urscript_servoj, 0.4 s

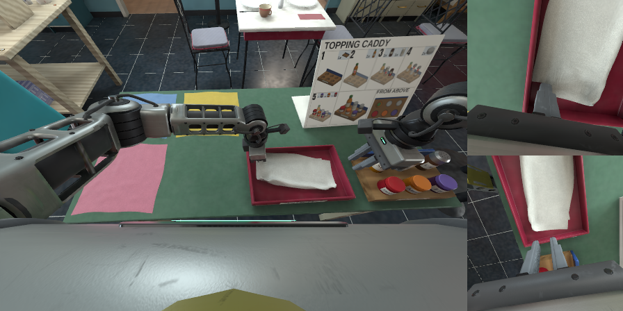R joints 42 90 -61 128 -98 73 -54, 293 -345 137, -1 7 -100, 100 4 0, 20. L joints 61 5 -95 82 -116 68 -10, 367 -94 22, -1 -21 -98, -100 2 0, 0. Torso joints 477. Base. Head 0 62. Camera 104 0 531, 47 0 -88, 0 -100 0
servoj([0.7352, 1.5733, -1.0721, 2.2302, -1.7176, 1.2660, -0.9460]) # right
rq_move(209) # right
servoj([1.0646, 0.0806, -1.6527, 1.4382, -2.0183, 1.1846, -0.1786]) # left
rq_move(255) # left
set_torso([0.477])
set_base([0.000, 0.000, 0.0000])
set_head([0.0000, 1.0814])

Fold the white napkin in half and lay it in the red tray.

servoj([0.7355, 1.5726, -1.0718, 2.2292, -1.7172, 1.2669, -0.9464]) # right
servoj([1.0720, 0.0687, -1.6447, 1.3851, -1.9888, 1.1772, -0.2498]) # left
set_base([0.000, 0.000, 0.0002])
